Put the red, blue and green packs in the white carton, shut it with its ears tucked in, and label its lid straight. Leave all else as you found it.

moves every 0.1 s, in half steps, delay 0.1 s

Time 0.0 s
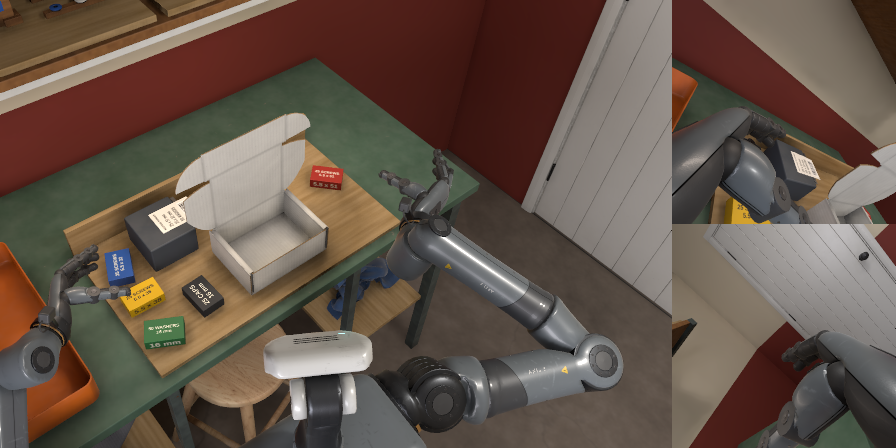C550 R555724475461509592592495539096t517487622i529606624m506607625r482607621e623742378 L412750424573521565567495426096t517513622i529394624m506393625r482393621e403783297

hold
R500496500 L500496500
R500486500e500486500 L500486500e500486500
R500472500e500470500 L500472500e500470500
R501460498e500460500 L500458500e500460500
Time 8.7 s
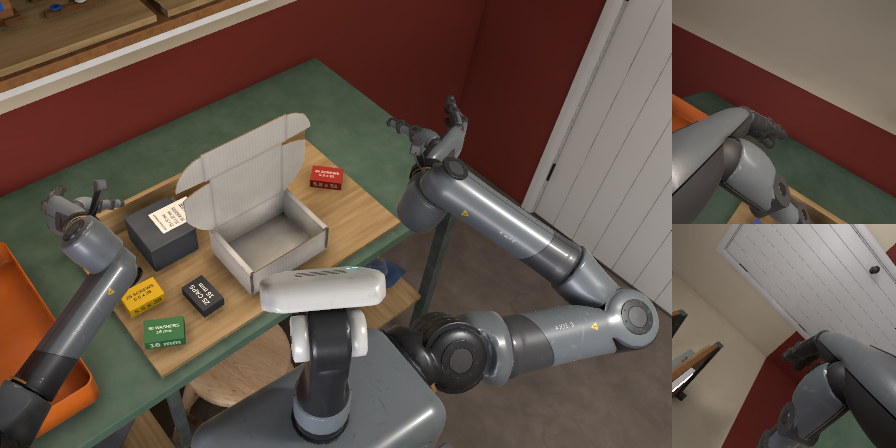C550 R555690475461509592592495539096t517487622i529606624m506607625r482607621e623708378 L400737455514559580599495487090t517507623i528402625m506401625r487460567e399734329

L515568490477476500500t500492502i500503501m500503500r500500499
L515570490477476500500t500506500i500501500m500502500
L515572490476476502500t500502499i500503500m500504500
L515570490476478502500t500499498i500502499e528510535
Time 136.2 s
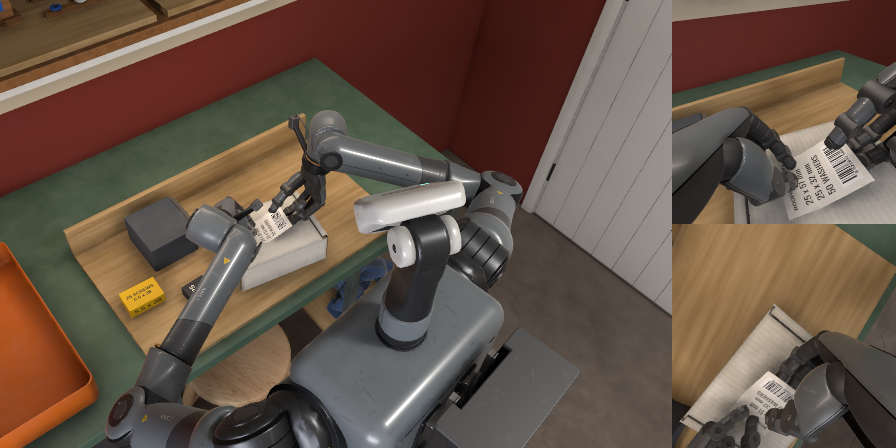C550 R489762477429557459550582529030t517523624i526570625m506570625r487540566e596733463 L473769470548585521548495413000t518463623i524444624m506456575r487460567e442749351

hold
Lt498502501
hold
Lt497502501
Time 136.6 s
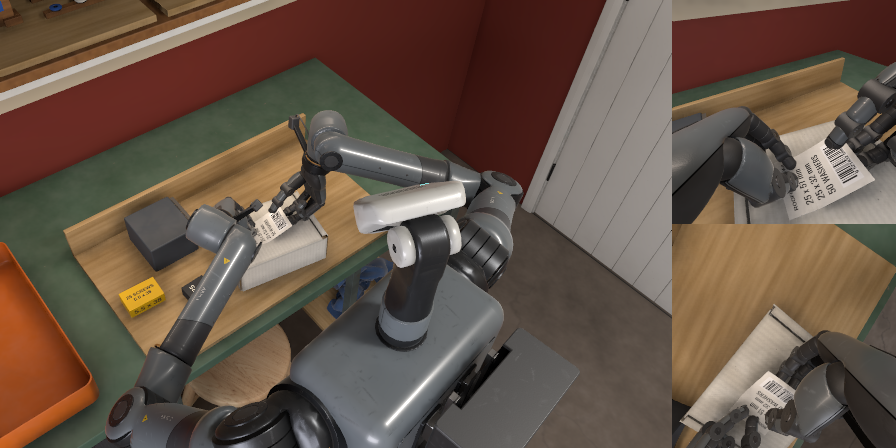C550 R489762477429557459550582529030t517523624i526570625m506570625r487540566e596733463 L473769470548585521548495413000t518463623i524444624m506456575r487460567e442749351

hold
Rm500508500 L502512501
Rm500511500
Rm500511499
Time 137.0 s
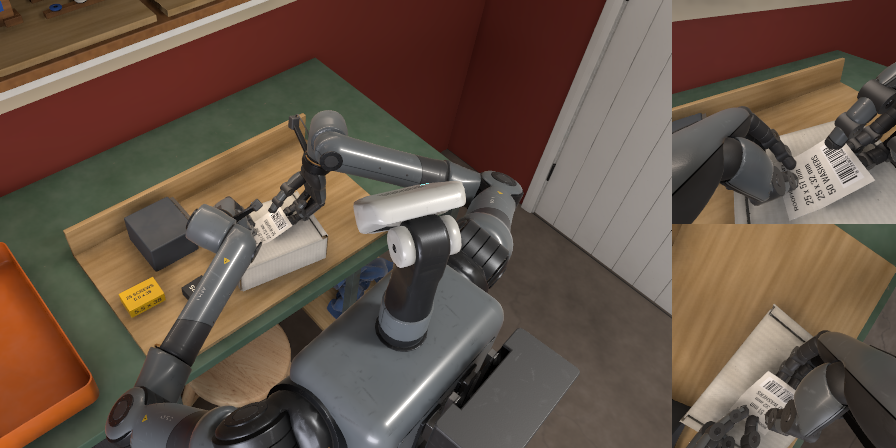C550 R489762477429557459550582529032t517523624i526570625m506574625r487540566e596733463 L473769470548585521548495413000t517463624i524444624m506456575r487460567e442749352

Rm500502500
Rm500499501
Rm500496502 Lt497503500
Rm500494501
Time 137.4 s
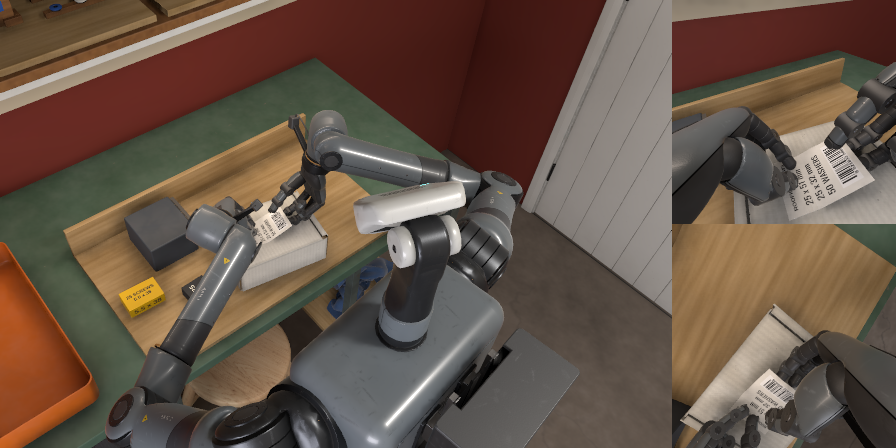C550 R489762477429557459550582529034t517523623i526570625m506577625r487540566e596733463 L473769470548585521548495413000t517463624i524444624m506456575r487460567e442749352

hold
Rm500500499 Lt496503501
hold
hold
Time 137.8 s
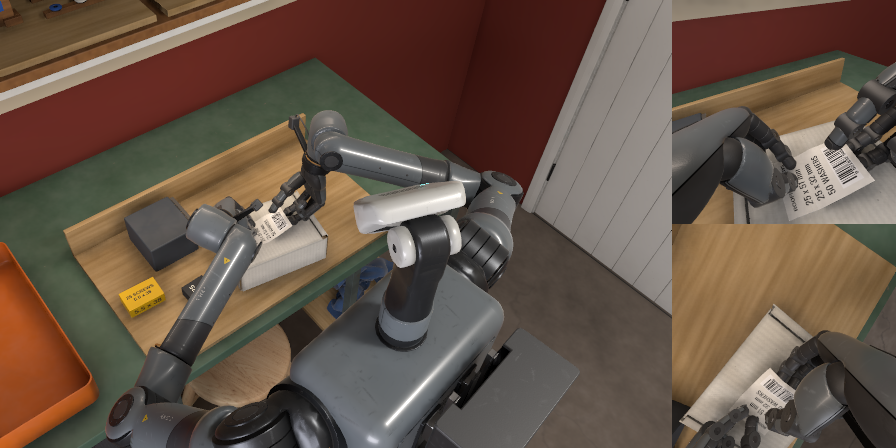C550 R489762477429557459550582529032t517523623i526570625m506573625r487540566e596733463 L473769470548585521548495413000t517463623i524444624m506456575r487460567e442749352

Rm500502500
hold
hold
hold
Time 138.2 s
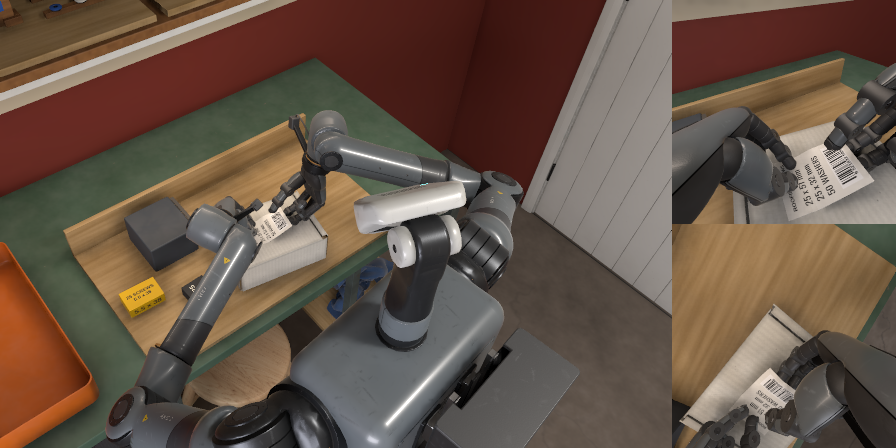C550 R489762477429557459550582529033t517523624i526570625m506575625r487540566e596733463 L473769470548585521548495413000t517463624i524444624m506456575r487460567e442749352

R498502503
hold
Lt497504501
hold
